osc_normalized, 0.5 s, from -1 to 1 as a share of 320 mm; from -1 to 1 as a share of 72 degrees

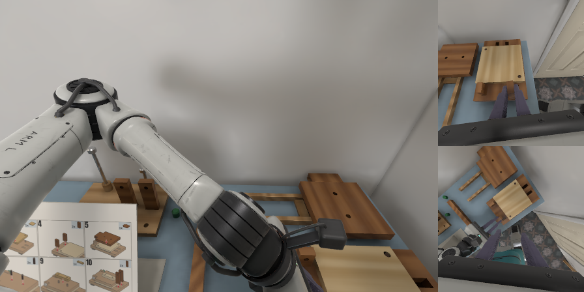R 330 -125 378, 0 0 -100, -33 -95 0, 56. L 343 -45 128, 28 -52 -81, -85 -52 4, 17. Base. Camera 148 41 532, 73 38 -56, 47 -89 0

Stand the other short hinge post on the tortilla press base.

[0.000, 0.000, 0.000, 0.000, 0.000, 0.000, 0.12, -0.032, -0.062, -0.038, -0.026, -0.049, -0.056, 0.99, 0.000, 0.000, 0.000]
